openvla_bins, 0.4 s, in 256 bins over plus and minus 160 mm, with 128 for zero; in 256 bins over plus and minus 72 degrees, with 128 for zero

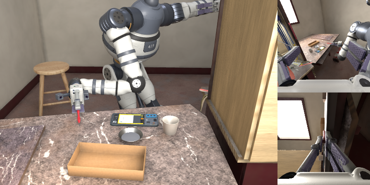R -226 61 952, 24 40 -88, -1 91 41, 6. L 311 -368 1129, -75 33 -57, -65 -18 74, 120. Camera 461, 1 -91 -42

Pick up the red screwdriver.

129 114 118 126 132 130 15 128 128 128 128 128 128 255
